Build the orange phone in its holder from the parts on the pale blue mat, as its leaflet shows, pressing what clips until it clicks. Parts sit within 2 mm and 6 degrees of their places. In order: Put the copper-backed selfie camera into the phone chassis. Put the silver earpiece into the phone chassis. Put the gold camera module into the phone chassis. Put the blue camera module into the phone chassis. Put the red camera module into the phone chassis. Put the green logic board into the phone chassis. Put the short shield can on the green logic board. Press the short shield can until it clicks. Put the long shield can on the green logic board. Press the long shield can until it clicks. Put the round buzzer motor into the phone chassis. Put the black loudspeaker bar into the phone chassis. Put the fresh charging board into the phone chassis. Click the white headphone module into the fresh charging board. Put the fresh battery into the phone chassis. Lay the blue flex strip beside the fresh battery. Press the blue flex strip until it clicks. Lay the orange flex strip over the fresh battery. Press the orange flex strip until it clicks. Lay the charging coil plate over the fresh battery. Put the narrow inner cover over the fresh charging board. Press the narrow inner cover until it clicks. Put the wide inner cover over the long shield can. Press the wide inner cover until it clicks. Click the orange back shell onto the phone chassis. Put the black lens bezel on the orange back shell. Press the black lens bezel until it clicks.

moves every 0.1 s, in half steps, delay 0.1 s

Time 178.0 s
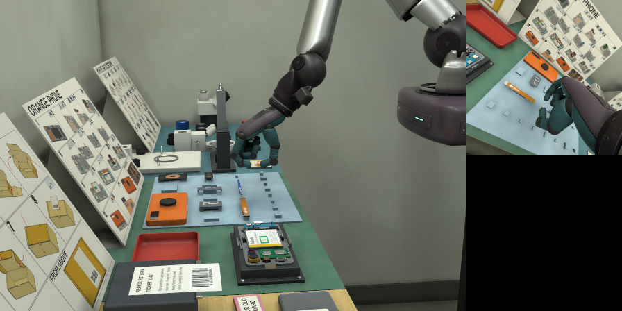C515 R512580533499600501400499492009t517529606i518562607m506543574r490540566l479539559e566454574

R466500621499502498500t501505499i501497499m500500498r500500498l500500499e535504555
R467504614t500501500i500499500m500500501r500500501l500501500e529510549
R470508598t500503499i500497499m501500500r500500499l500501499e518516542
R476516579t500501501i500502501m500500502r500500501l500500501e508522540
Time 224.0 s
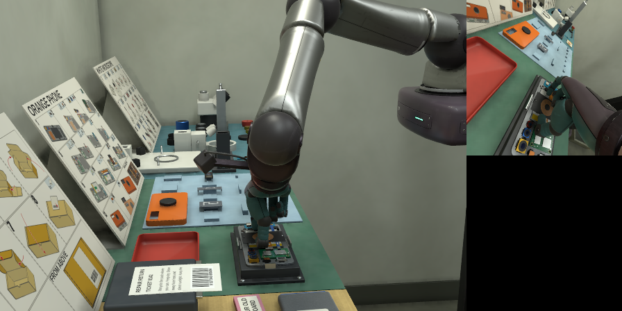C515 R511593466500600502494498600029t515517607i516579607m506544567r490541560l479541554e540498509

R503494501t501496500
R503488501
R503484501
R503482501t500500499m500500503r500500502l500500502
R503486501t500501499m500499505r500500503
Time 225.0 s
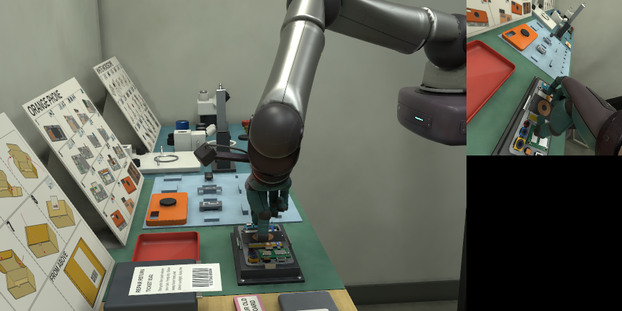C515 R512590465500600502494498600030t516516607i516579607m506543574r490541564l478540557e540496510

hold
R502496510t501512499i501488500r500500501l501499502
R501494521
R501492542t501508500i501494500l501499501
R500492564t500500499i500500499m500500499r500500499l500500499
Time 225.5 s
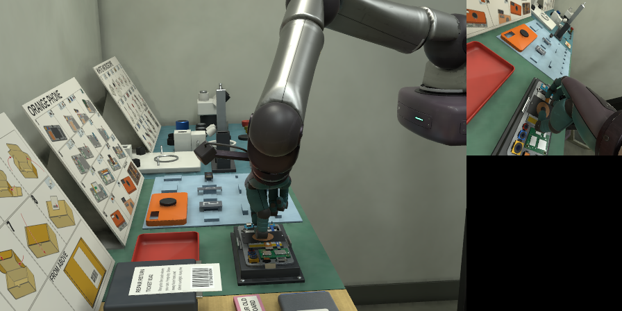C515 R512590467500600502494498600015t516526606i517568607m506543574r490541566l479539560e540495511

R498494594t500496500i500498500m500501500r500499500l500499500
R497494620t500498500
R496496640t500502501m500500501
R495496649498500501500t501504500
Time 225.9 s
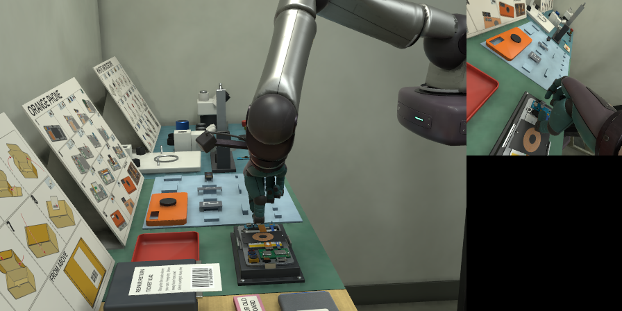C515 R511589484500600502494498600017t517523606i517567607m506544574r490540566l478539560e538489522

R492498652t500501500i500499500r500501500l500501500
R485498650t500502499i500496499m500500497r500501498l501501498
R471498647t500500499i500499500m500500499r500501500l501500500
R458498641t500503499i500497499m500500498r500500498l501500499
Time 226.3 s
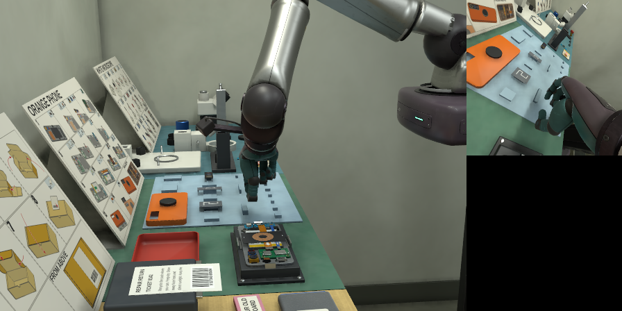C515 R509589511499600501494499600012t517527606i518565607m506544573r490540565l479539559e539480542

R443500636499500498500t501501501i500502501m500500502r500500501l500500501
R436502628
R438506615498500501500t500500501r500500501e508508567
R446510597
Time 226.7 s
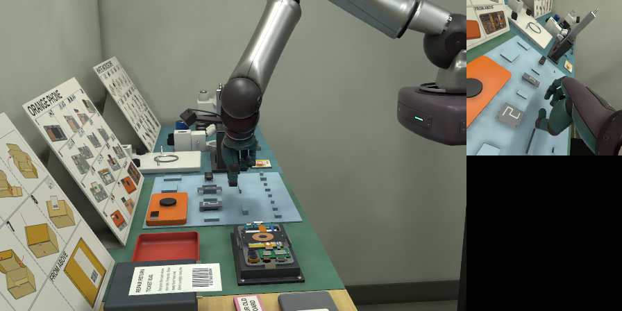C515 R499589535500600500494500600012t518528607i518566608m506543574r490540566l479539559e541477556

R460516572
R471518549
R484516525
R493512511
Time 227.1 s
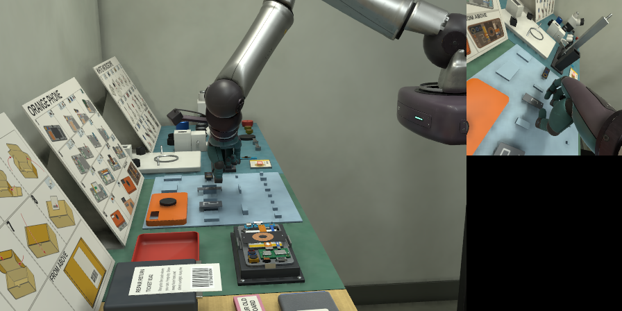C515 R491592547500600500494500600012t517528607i518566608m506543574r490540566l479539560e542480564

hold
R503502501
hold
R503500501500498500500
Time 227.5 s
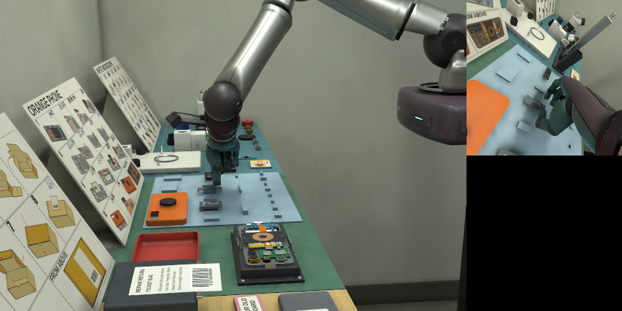C515 R491594548500600500494500600012t517528607i518566608m506543574r490540566l479539560e541481565

hold
hold
R501500502
R501504502
R503508501500498500500
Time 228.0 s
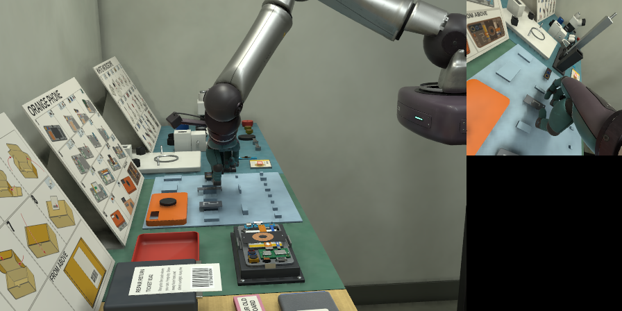C515 R491594548500600500493500600012t517528607i518566608m506543574r490540566l479539560e541481565

R502512499
R502514499
R500514500
R503510501
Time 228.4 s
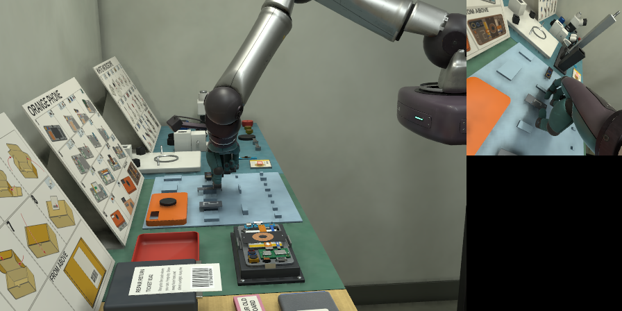C515 R491596548500600500492500600012t517528607i518566608m506543574r490540566l479539560e541482564

R503506501
hold
hold
hold
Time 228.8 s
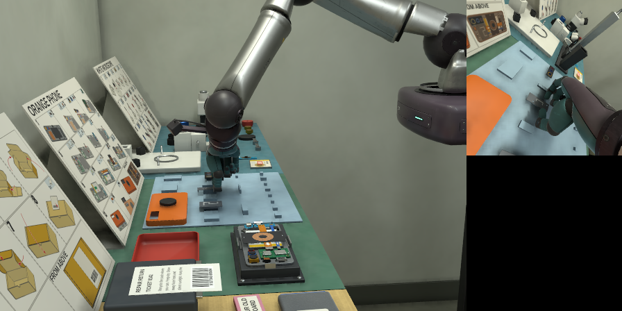C515 R491597548500600500492500600012t517528607i518566608m506543574r490540566l479539560e540483564

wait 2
Rt500505500i500495500
hold
Ri500495500
Ri501494500
Rt500500499i500497500
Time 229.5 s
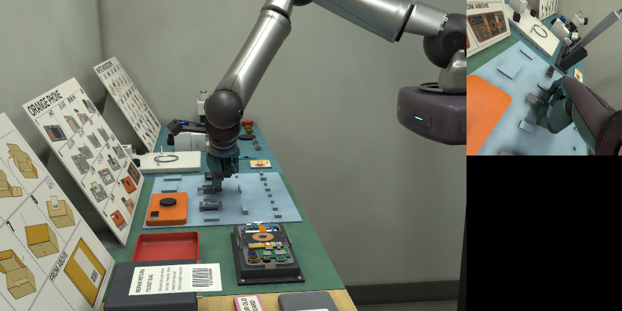C515 R491597548500600500492500600005t517532607i518562608m506543574r490540566l479539560e540483564

Rt500499498i500498498m500500499r500500499l500500499
Rm500500497r500500497l500500498
Rt501502499i501497498l500500497
Rm500500497r500500497
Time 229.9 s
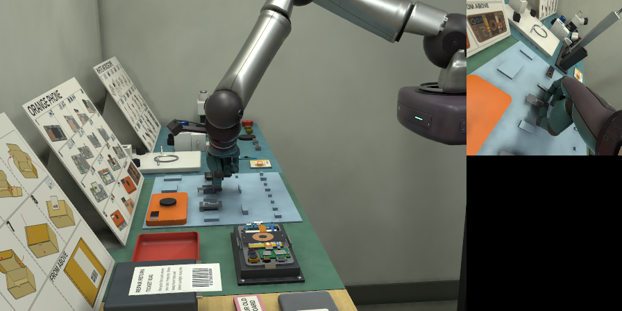C515 R491597548500600500492500600006t517531606i518561608m506544572r490540564l478539558e540483564

hold
hold
R502496499
R502494499
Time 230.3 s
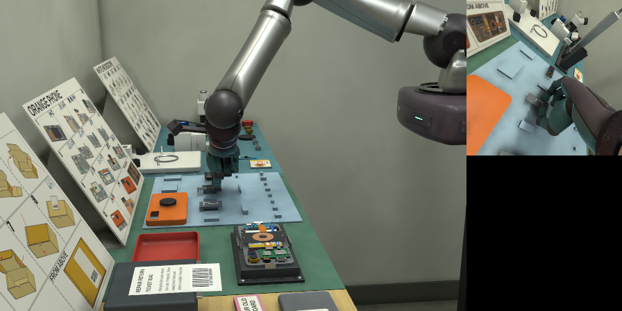C515 R491597548500600500492500600005t518531607i518560608m506543570r490540562l478539556e540483564

R502486499
R503478501
R508468497
R517464487
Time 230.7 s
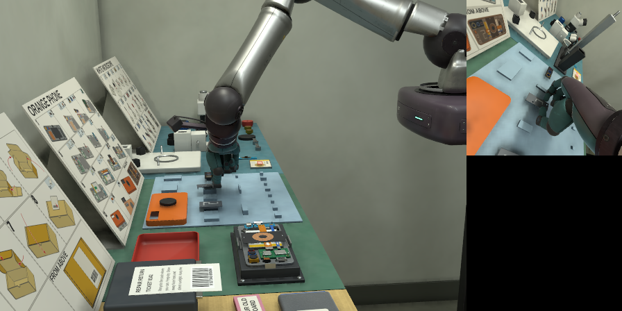C515 R491595547500600500492500600005t518531607i518560608m506543570r490540562l478539556e541482564

R532462471
R548466457
R566472437
R578482418
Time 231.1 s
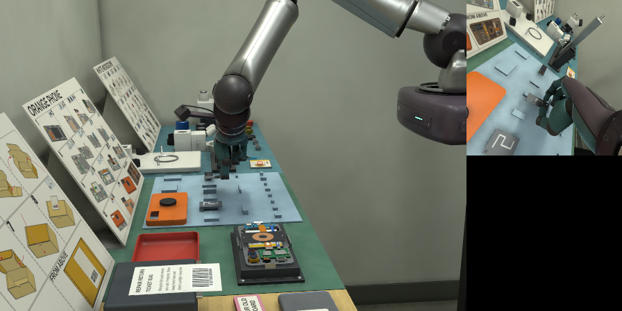C515 R497589542500600500492500600005t518531607i518560608m506543570r490540562l478539556e543477563

R582490399
R577496384
R564498372
R550500362
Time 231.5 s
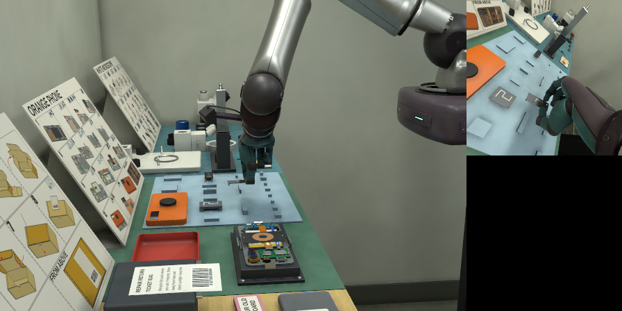C515 R509587526500600500492500600005t518531607i518560608m506543570r490540562l478539556e543474555

R533500358e479538408
R520502358e482546404
R512506370
R508510388
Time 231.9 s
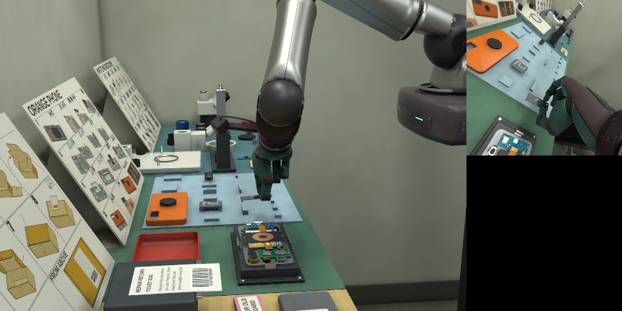C515 R516587498500600500492500600005t518531607i518560608m506543570r490540562l478539556e539479538

R507512414
R504510437
R503510463
R502508482
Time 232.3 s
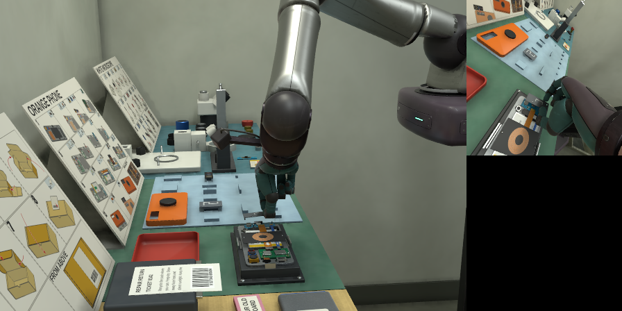C515 R517589483500600500492500600005t518531607i518560608m506543570r490540562l478539556e538486525

hold
R503502501
R503500501
hold
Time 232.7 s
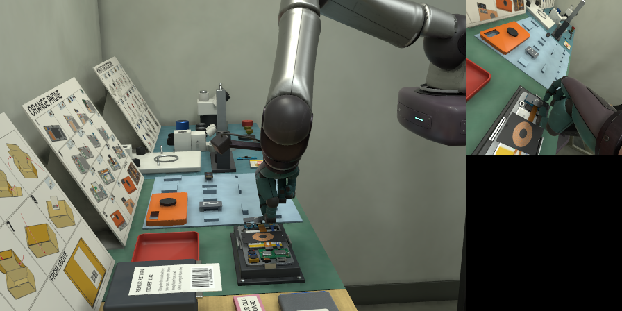C515 R517591481500600500492500600005t518531607i518560608m506543570r490540562l478539556e538487523

hold
R503500501500504500500
R503502503498506501500
R503506503498508501500
R503508503498506501500
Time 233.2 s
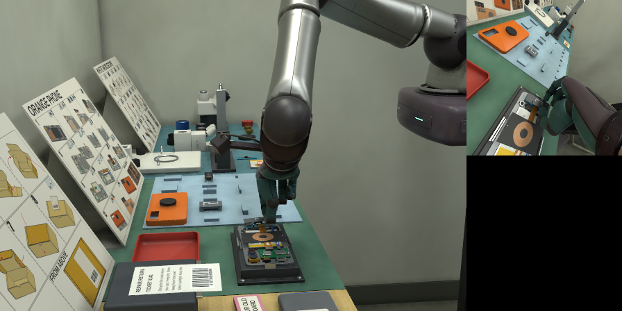C515 R517591481500600500494500600005t518531607i518560608m506543570r490540562l478539556e538488523

R505510502
R503508503500502500500
R503506503
hold
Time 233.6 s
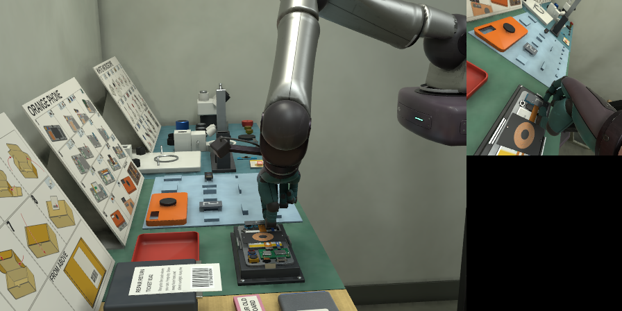C515 R517593482500600499497501600005t518531607i518560608m506543570r490540562l478539556e538489523

hold
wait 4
Rt500501500i500498500
Rt500501500i500499500
Rt500498500i500502500
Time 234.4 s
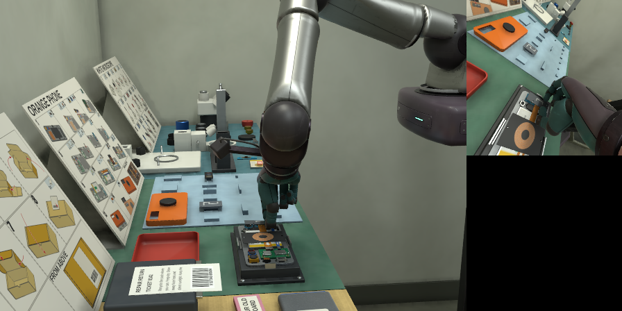C515 R517593482500600499497501600005t518532606i519560608m506543570r490540562l478539556e538489523

Rt500495501i500504499
Rt500496501i500504500
Rt500499500i500503500m500500501r500500501
hold
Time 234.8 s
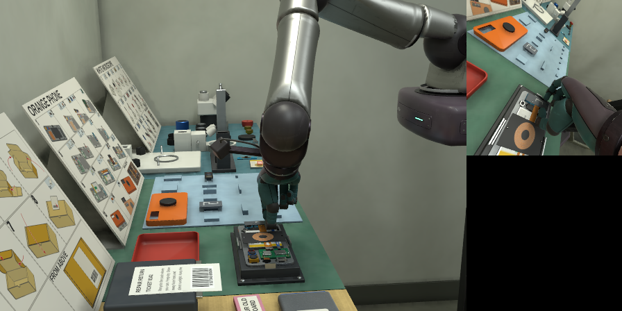C515 R517593482500600499497501600010t518529607i518563607m506543570r490540562l478539556e538489523

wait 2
R501496502
R501492502
R501484502i499500500m500500501r500500501l500500501
R503482501t499500500m500500502r500500502l500500502
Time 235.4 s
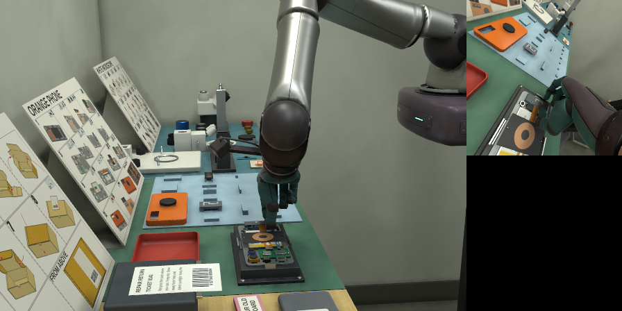C515 R517593482500600499497501600010t518529607i518564608m506543571r490540563l478539556e538489523

R503484501i499501500m500500502
R503490501m500500502r500500502
R501494502l501500501
hold
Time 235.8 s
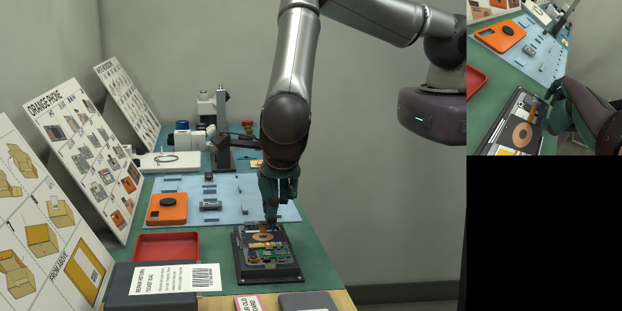C515 R517590482500600499497501600010t517529606i517565608m506543573r490540565l478539558e538487524

hold
R501498502500492500500t500505500i501495500l500500501
R499498503500480500500
R494498502503462501500i500495500
R492498501503448503500i500495500
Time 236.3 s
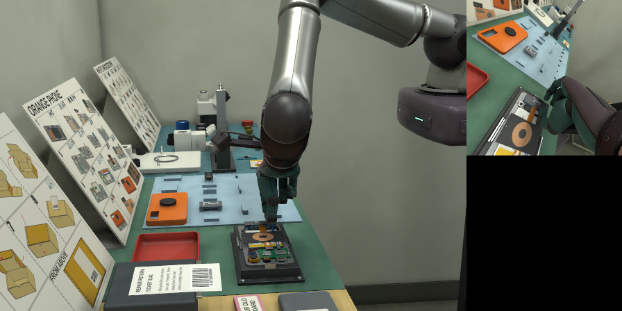C515 R517590482500600500494500600007t517531607i518563608m506543574r490540566l479539559e538487524

R490498502505436502500i500495500
R490500502505430502500t500501500i501495500
R491500503505428502500t500502500i501495500
R491500503503430503500t500503500i501495500
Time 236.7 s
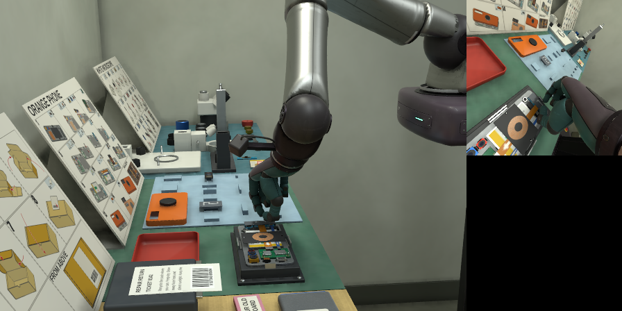C515 R515590482499600502457498590001t517534607i518557608m506543574r490540566l479539560e540483524

R492502503503442503500t500503500i500496500
R494506502503458503500t500503500
R498510501503476501500t500503500
R500510500t500504500
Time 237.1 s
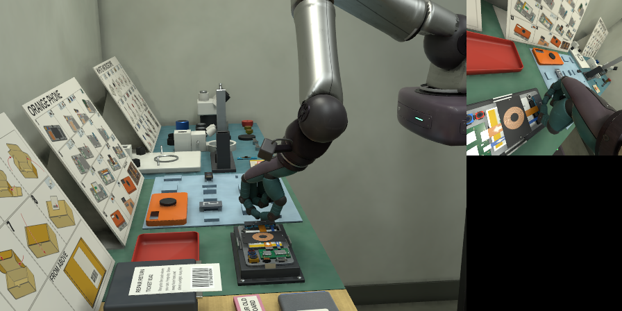C515 R513591482496600504427495569000t517538607i519552608m506543574r490540566l479539560e541479526

R501508502t500505499
R501506502498500501500t500502498i500497498l500500499
Rt501503497i501495497m500500498r500500498l500500498
Rt501505496i501493496m500500497r500500497l501500497
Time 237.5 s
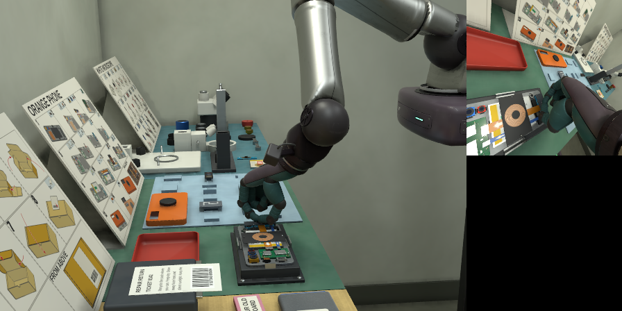C515 R513592482496600504424494565000t517541607i519552608m506543574r490540566l479539560e541480526

Rm500500497
Rm500500497r500500497l501501497
Rm500500497r500500497
Rm500500497l500500498
Rm500500497r500500497l500500498
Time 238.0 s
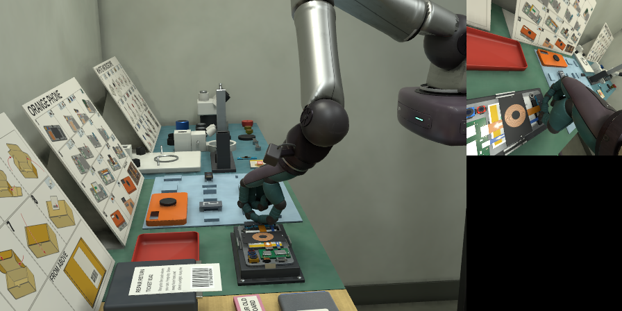C515 R513593482496600503424495565000t517540606i519551607m507543570r490540562l479540556e541480526

Rm500500497l500500498
R503504501m500500497r500501497l500501498
R503508501m500500497l500501498
R503516501m500501498
R503522501m500501498r499501499
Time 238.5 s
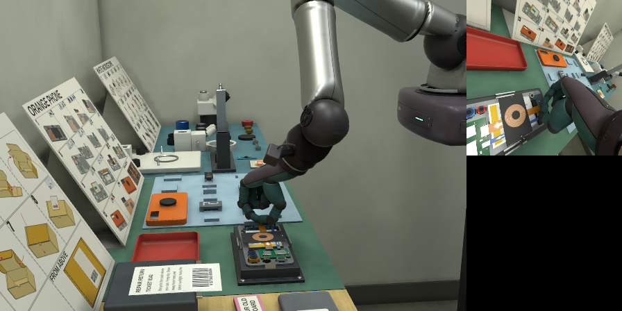C515 R513593482496600503424495565000t517540605i519550607m507544565r491541558l479541552e541480526

R503524501t501506498l500501499
R503526501m500501499
Rr500501499
hold
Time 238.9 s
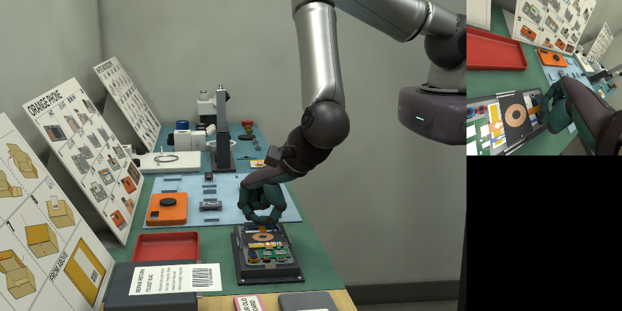C515 R513593482495600503424494565000t517540604i520551606m507545563r490541557l478542551e541481525

R503520501r500502499
R503516501
R503510501
R503504501
R503500501
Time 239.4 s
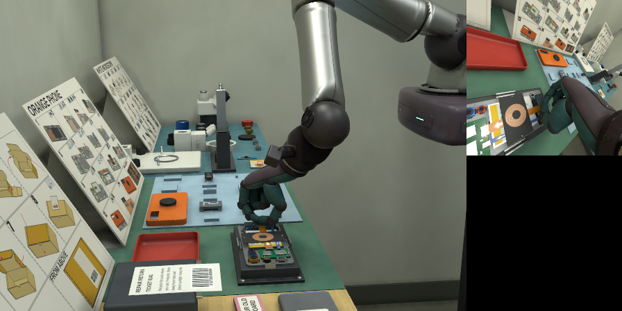C515 R513593482495600503424494565000t517540604i520551605m507545563r490543556l478542551e541480526

R503498501
hold
hold
hold
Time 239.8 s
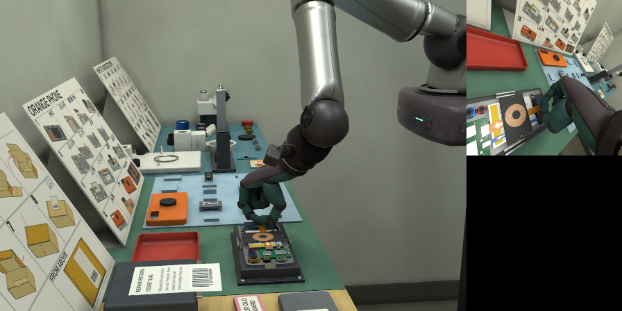C515 R513593482496600503424495565000t517540606i519551607m507545563r490543556l478542551e541480526

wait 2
R501494504t501503498i501497498m500500501r500499501
R501488504t500494502i499507501m500498503r500499502l500500502
R502478512500502500500t499484501i497519501m500499507r500499505l501497505e501490515
R502470523500506500500t499482501i497522500m499499510r500498506l501497507
R504468545500514500500t500485500i498516500m499500508r500499504
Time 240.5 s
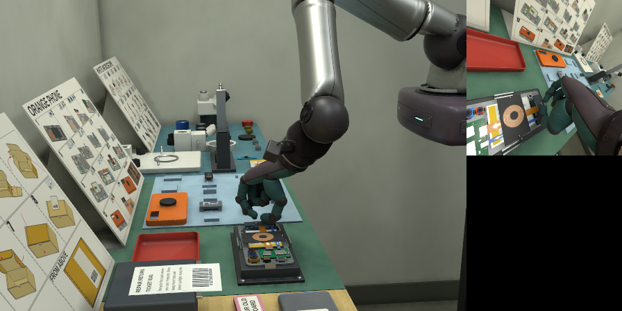C515 R513591483496600503425495565007t517531607i518562608m507544567r490542559l479540554e541479527

R505470571498524501500t500492500l500500504
R506476602497534499500m500500502r500500502l500500502
R504484626497542499500
R497492637497548499500r500500502
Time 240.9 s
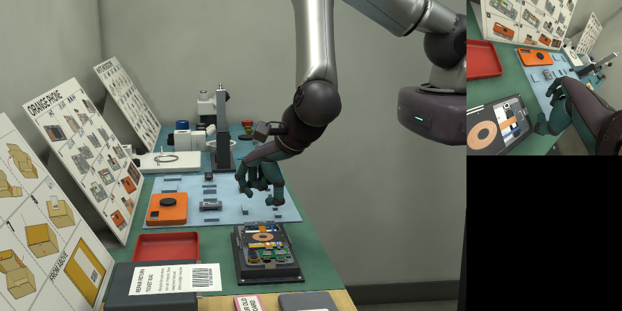C515 R513586493496600503433495574023t517520607i517573608m506544574r490541563l479539559e543473535

R488498635497552499500r500500502
R464498611497554499500
R441500583497554497500r500499501
R420504549497550497500e480540527
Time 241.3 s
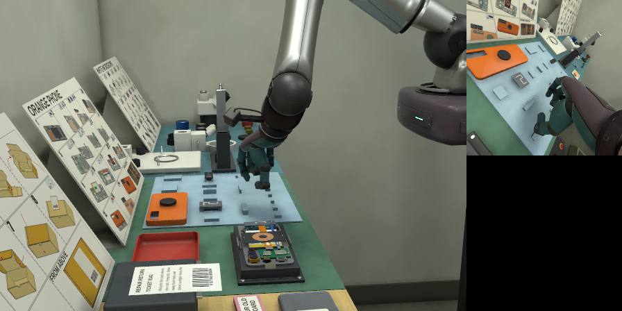C515 R510585518498600502463498593024t517520607i517574608m506543574r490541565l479539559e545470548

R410510522497544497500e470556507
R416518503497534499500
R430526494500526500500
R455530493500516500500
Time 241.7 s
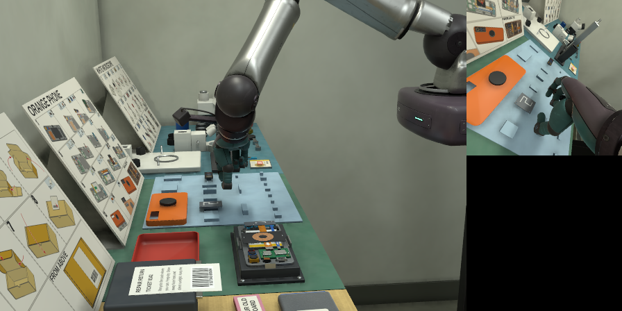C515 R494588522500600500488500599024t517520607i517574608m506543574r490540566l479539559e540478550

R475530496
R492524501
R499518503
R501510502
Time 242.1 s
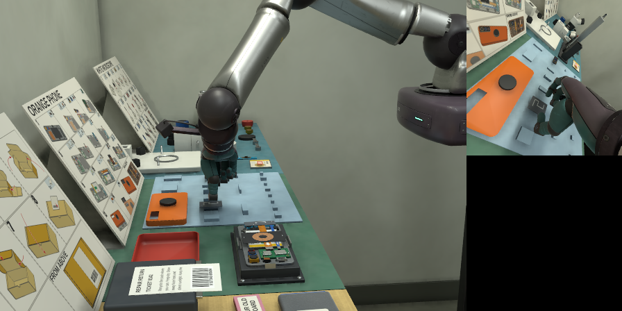C515 R490593521501600500493500600024t517520607i517574608m506543574r490540566l479539559e537485547

hold
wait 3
R503502501
R503504501498502501500
R501510502
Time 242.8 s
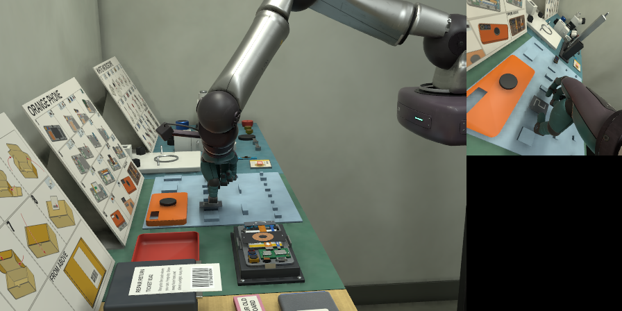C515 R490594521500600500493500600024t517520607i517574608m506543574r490540566l479539559e536486547

R501514504
R501516504
R501514502
R501510502
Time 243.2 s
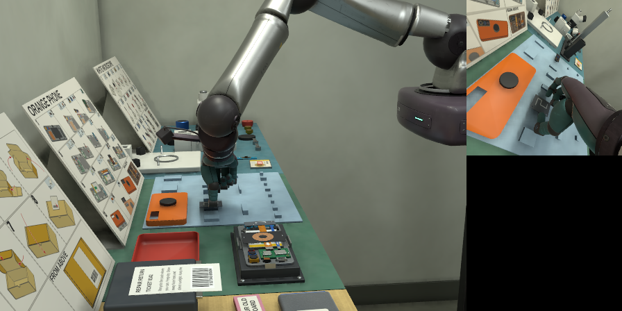C515 R490596521500600499494501600024t517520607i517574608m506543574r490540566l479539559e536488547

hold
R503502501
hold
hold
hold
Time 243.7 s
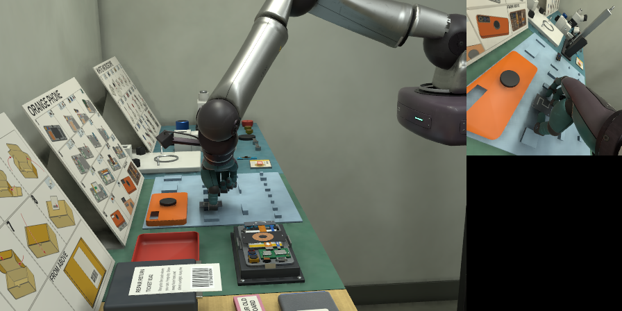C515 R490598521500600499494501600024t517520607i517574608m506543574r490540566l479539559e536489547

Rt500506499i500495500
hold
Ri501495500
Ri501495500
Rt500497500i500499500
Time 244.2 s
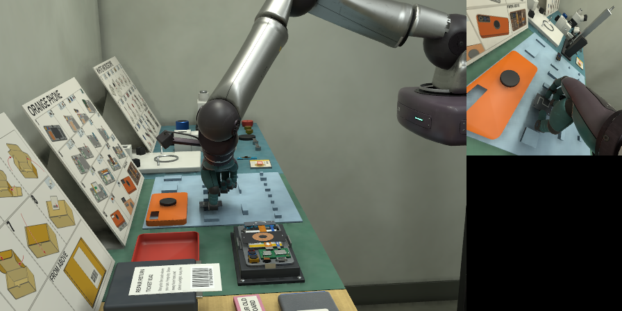C515 R490598521500600499494501600016t517525606i517569608m506543574r490540566l479539559e536489547

Rt500499500i500498499m500500498r500500499l500500499
Rm500500497r500500497l501500498
Rt500502500i500497499m500500497l501500497
Rm500500497r500500497
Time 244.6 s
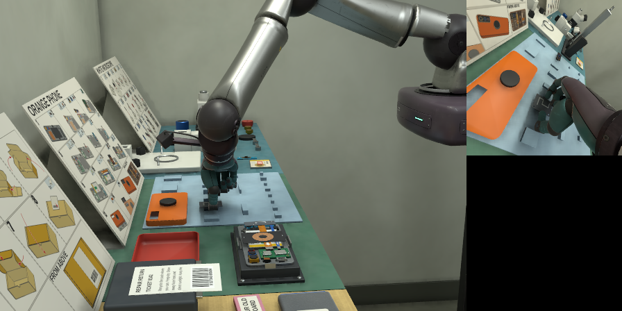C515 R490598521500600499494501600017t517523606i517567607m506544572r490540564l479539558e536489547

Rm500500497r500501498l500501498
Rt500502499
Rr500501499l500501499
hold
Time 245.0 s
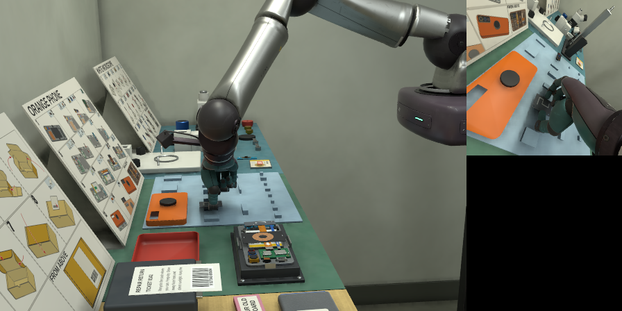C515 R490598521500600499494501600016t517524607i517568608m506544569r490541561l479540556e536489547

R501498502
R501494502
R501486502
R503476501
